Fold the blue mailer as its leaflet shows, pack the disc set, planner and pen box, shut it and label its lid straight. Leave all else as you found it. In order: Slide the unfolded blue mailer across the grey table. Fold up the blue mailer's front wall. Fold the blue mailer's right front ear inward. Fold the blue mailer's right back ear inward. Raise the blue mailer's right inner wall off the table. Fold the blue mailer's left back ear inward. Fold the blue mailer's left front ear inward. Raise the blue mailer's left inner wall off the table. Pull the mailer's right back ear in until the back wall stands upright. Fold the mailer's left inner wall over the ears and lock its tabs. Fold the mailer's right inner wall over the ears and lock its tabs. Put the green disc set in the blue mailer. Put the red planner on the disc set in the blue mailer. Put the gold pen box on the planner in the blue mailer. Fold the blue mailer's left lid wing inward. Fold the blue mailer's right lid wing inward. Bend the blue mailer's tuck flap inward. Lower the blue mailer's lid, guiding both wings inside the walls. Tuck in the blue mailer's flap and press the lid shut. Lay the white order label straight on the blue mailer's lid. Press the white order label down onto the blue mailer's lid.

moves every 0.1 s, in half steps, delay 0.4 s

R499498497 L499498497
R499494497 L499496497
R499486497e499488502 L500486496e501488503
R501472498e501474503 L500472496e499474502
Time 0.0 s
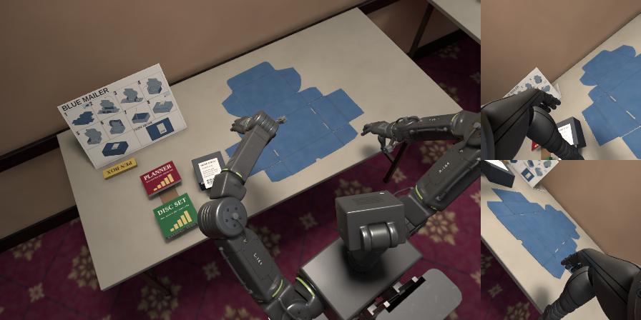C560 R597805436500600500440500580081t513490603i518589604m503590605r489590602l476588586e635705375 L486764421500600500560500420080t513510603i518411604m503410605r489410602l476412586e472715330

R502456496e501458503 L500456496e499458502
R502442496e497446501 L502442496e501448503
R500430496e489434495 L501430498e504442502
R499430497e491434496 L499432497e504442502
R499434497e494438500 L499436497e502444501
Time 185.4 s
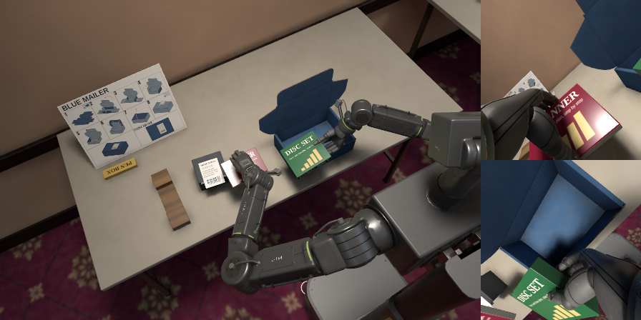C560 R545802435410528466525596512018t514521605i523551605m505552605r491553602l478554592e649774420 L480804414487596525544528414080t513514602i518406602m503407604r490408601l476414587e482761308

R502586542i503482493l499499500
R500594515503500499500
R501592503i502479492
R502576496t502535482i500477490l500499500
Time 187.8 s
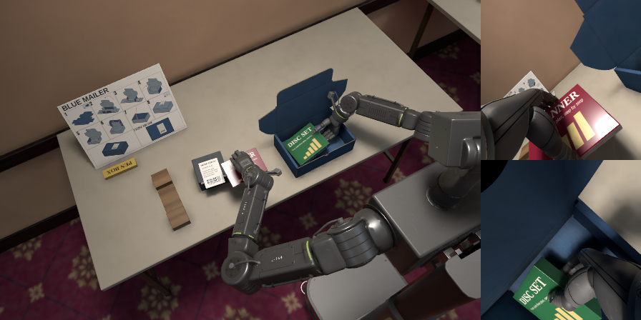C560 R548827461415536462531593519024t513520604i513556606m503555606r490555602l477554592e634769425 L480804414487596525544528414080t513514602i518406602m503407604r490408601l476414587e482761308

R503500499500502500500l500503500
R505502498500508500500t500498500i501502500m500503499r500502500l500501500
R509506499502520501500t500495500i501506500m500506500r500505500l500503501
R512510498503530497500t500497500i501504500m500503500r500504500l500502500
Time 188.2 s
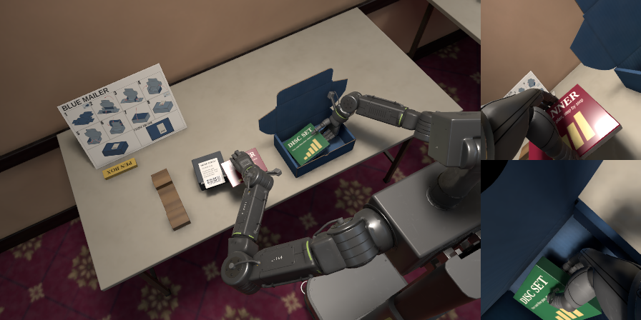C560 R548827461415536462531593519028t513518604i516560606m503559606r490560602l477560591e634769425 L480804414487596525544528414080t513514602i518406602m503407604r490408601l476414587e482761308

R512512498502530486500t500492500i500509500m500506500r500509500l500507500
R509510499503528473500t500493500i500506500m500506500r500509500l500506500
R510504502501524461500t500494500r500505500l500505500
R512496503502524460500l500502500
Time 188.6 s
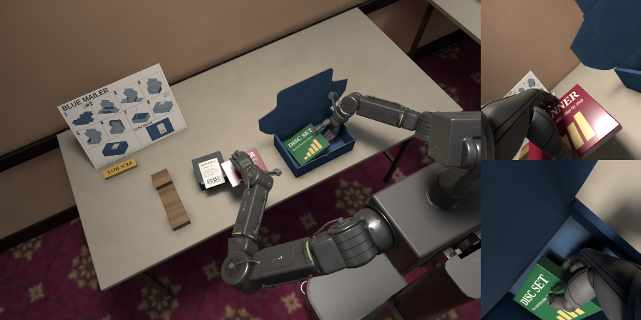C560 R548828461413536465531593518034t513517604i518563605m503563605r490563602l477565592e636770424 L480804414487596525544528414080t513514602i518406602m503407604r490408601l476414587e482761308

R519478501500524468500r500499500
R522456498500522478500m500504500
R526432494500516496500m500501500
R528412490499510508500
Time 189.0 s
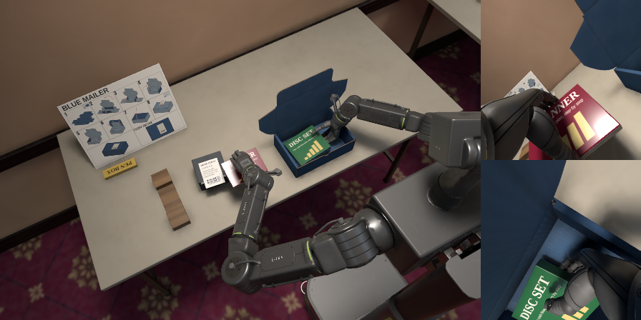C560 R549830462414546480544589514048t513509604i518571605m503568605r490572602l477573591e637770424 L480804414487596525544528414080t513514602i518406602m503407604r490408601l476414587e482761308

R533398483498504521500l500499500
R534394480495498528500r500499500
R534410481495496528500
R526432485497494523500
